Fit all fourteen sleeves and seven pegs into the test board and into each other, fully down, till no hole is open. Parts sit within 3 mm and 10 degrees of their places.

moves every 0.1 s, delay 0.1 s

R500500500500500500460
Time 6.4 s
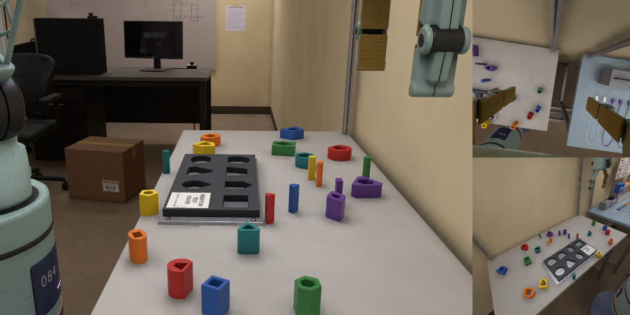C517 R539516368500600500500500400176e441397424

R501502506500500500460
R503505516500500500460
R505510533500499500500
R508514549500498500460
R509517559500496500460
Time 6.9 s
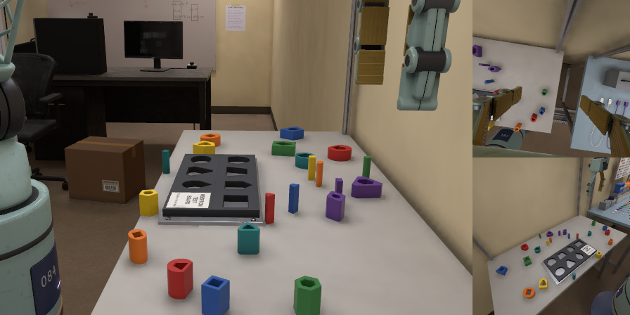C517 R540520377500600500501500400145e441397427

R510518563501495500460
R510518564501494499460
R510518564501493499461
R509519565502493500500
R510520564502493500500
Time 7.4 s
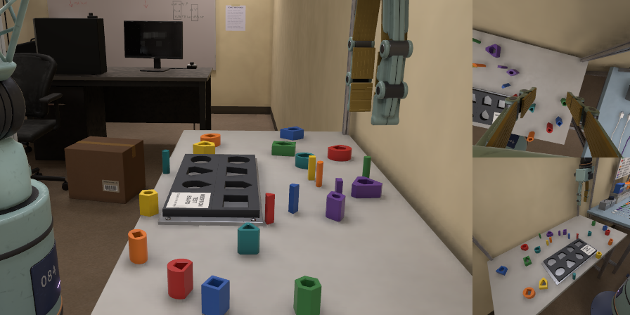C517 R546529411500600498511498401076e443395441

R511519564502492500500
R510518565503493499500
R510519565503493499500
R510519564502493499500
R511519564502493500500
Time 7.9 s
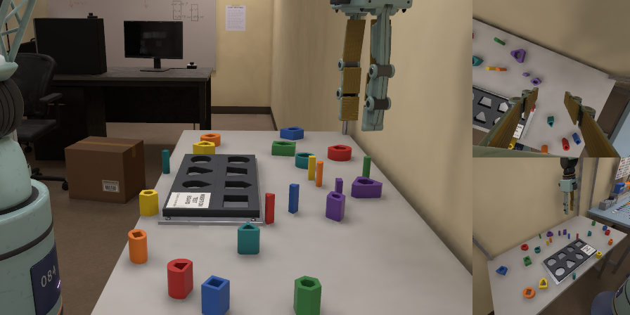C517 R552540446500600498524498403073e449396454

R511520564503493500500
R510519565503492499500
R510519565503492499500
R511519565502493499500
R511520564502493499500
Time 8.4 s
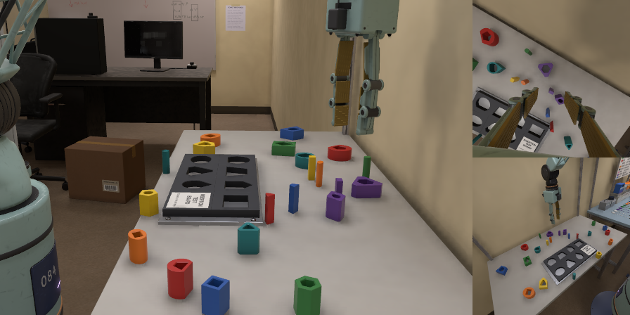C517 R557550481499600498537499407073e458401469

R510520565503493499500
R511519564503493500500
R512519564502493500500
R511520565502493499500
R510520565502493499500
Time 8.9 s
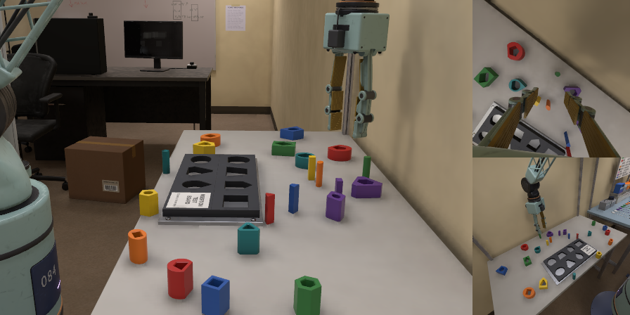C517 R563561515499600498548499412073e469410486

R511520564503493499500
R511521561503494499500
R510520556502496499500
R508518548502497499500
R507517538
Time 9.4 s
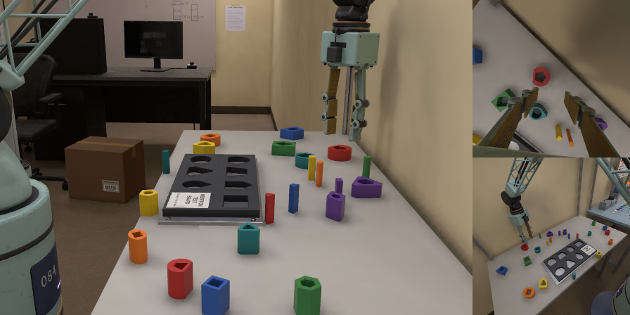C517 R568571547499600498557499418073e478422505

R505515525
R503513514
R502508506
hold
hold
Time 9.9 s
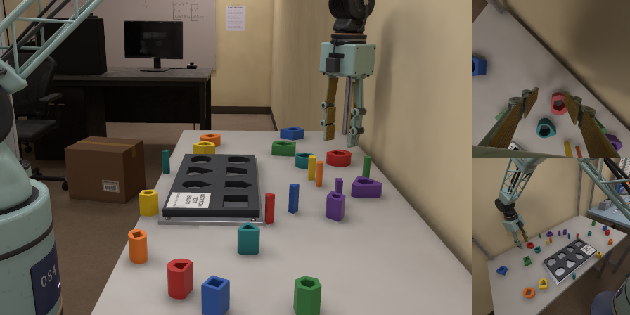C517 R570578557499600499558500418073e482429513

hold
hold
R499499499
R499495496
R498490491
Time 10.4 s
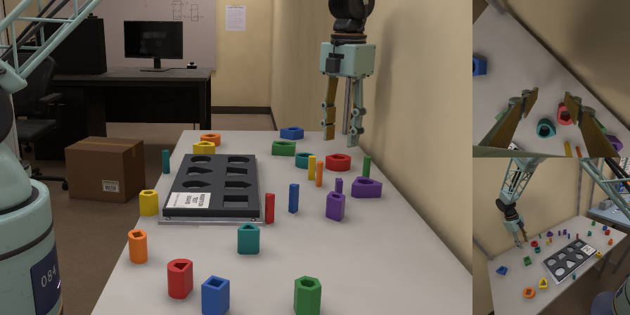C517 R570577557500600500558500418073e482429513

R496490480
R495494471
R495502471500500500500
R496507478
R497510488
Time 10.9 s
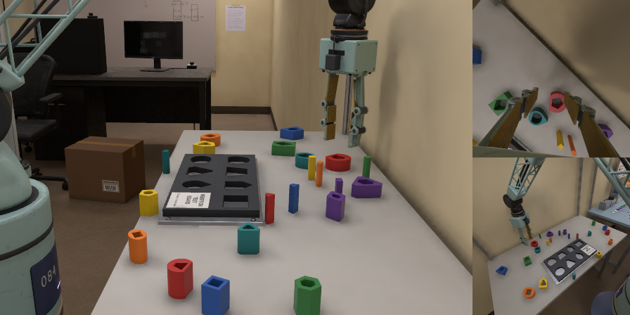C517 R567575545500600501558500418073e479423506

R499509495
R500505499
hold
hold
hold
R499496496
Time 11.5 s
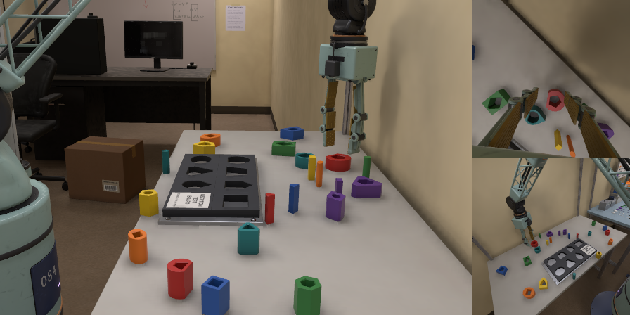C517 R567578543500600500558500418073e480424505

R498493491
R496495485
R496500483
R497504488
R499505495
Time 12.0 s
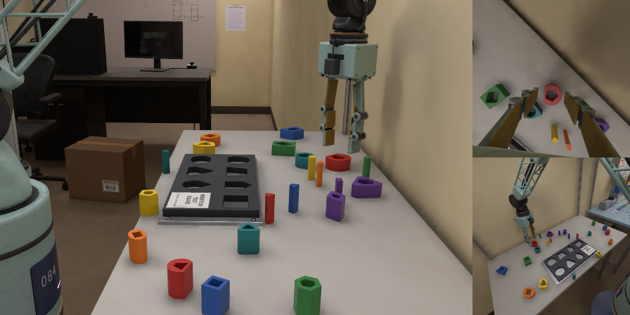C517 R566577537500600500558500418073e478421501

R500505499
hold
hold
hold
R500504500
R501510500
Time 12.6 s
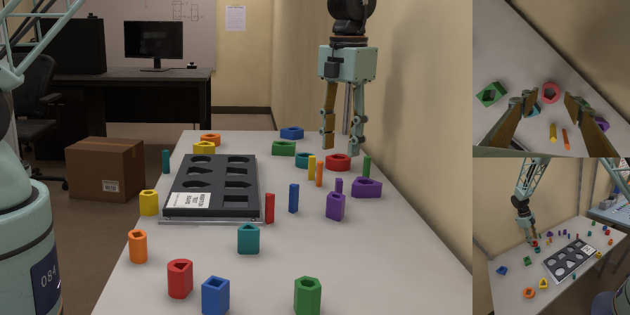C517 R565578536500600500558500418073e479421501

R501513500
R500513499
R499510499
R500507500500500500471
hold
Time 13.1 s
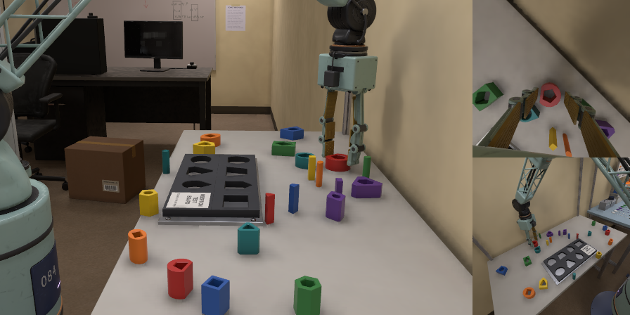C517 R566584536500600500558500418073e481424502

hold
hold
R500500500
hold
R500499500
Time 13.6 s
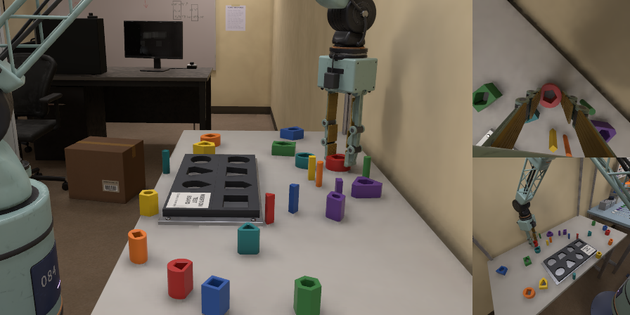C517 R566584536500600500558500418054e482424502

R499492500
R497482500
R486470500500495500500
R473465499500489500500
R456472498500481500500
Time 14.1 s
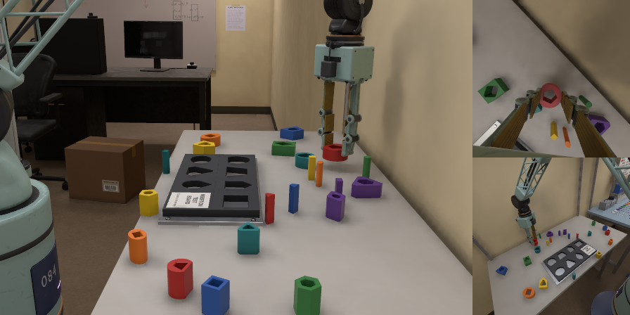C517 R562576536500600500562500422054e477420501

R444487498500475501500
R438498499499472502500
R438500499499472502500
R440502499499473502500
R444502498499474503500
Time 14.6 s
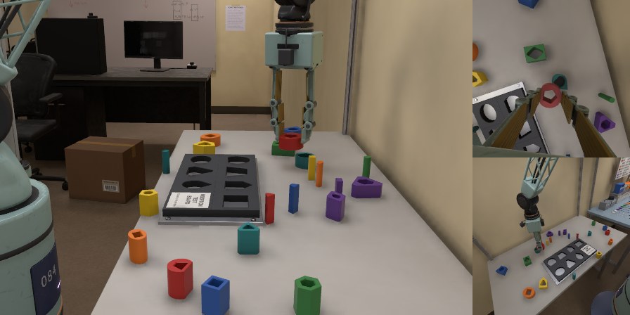C517 R531570535503600500591498459054e455404498

R450502498499476503500
R456503498500480503500
R461504499500485503500
R468505499500489502500
R476508499499494502500
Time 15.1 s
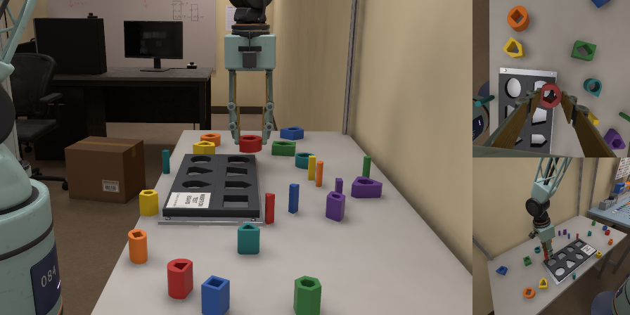C517 R507572534502600500600498495054e441397497

R485511500500498502500
R493510500500499502500
R498507500
R499504500
R500502500
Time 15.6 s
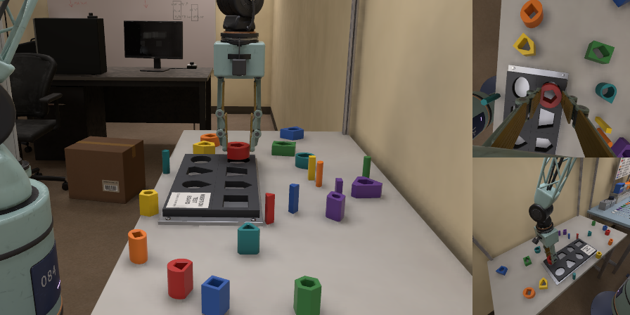C517 R501577534500600500600500499054e440397498

hold
hold
hold
R500502500
R501504501
R501505501
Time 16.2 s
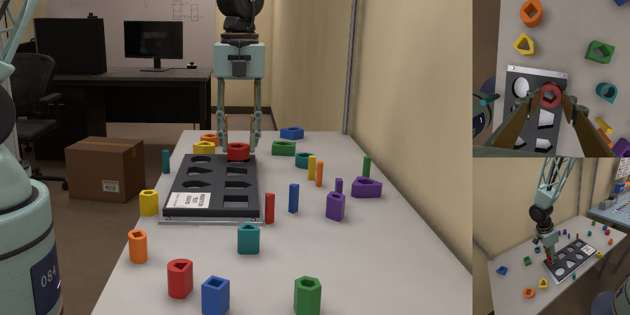C517 R501577534500600500600500499054e441397498

R500504500
R500504500
R500505500
R500506500
R500505500
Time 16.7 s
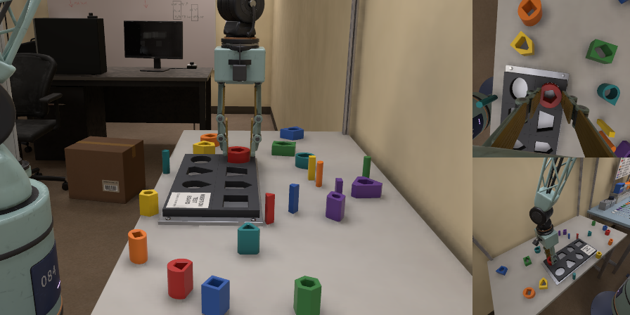C517 R501580535500600500600500499054e443399500

R500505500
R500505500
R500505500
R500504500
R500504500
